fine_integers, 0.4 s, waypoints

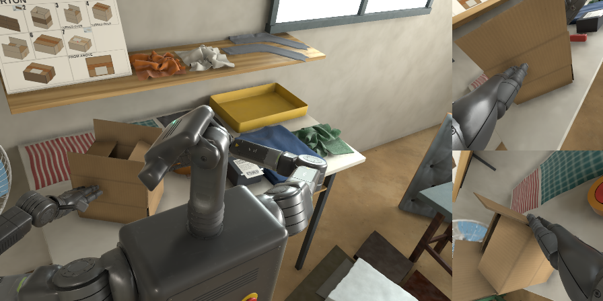R 515 -143 981, -19 97 -16, 87 9 -48, 29, tips 56 104 75, 27 144 96, 5 151 105, -18 145 97, -39 122 86. L 435 132 930, -1 -29 -96, -83 53 -16, 29, tips 55 -104 74, 27 -144 97, 5 -151 105, -18 -145 97, -40 -123 85. Base. Camera -401 267 1805, 65 -47 -60, -52 -85 10
51450,-14258,98132,-14392,-10454,-6367,2919,5592,10363,7470,2684,14421,9642,451,15144,10474,-1751,14495,9713,-3947,12194,8583,43504,13176,93003,14002,-26213,3868,2859,5543,-10376,7415,2699,-14360,9685,457,-15111,10512,-1811,-14491,9736,-4005,-12309,8470,0,0,0

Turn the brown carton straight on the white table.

47987,-13349,97793,-15055,-9664,-7148,2892,5586,10362,7478,2691,14525,9491,461,15384,10143,-1769,14449,9710,-3944,12251,8519,45478,14102,93014,12567,-26815,3711,3050,5570,-10413,7426,2754,-14320,9671,409,-15403,9920,-1812,-14433,9791,-3998,-12303,8477,13,4,1
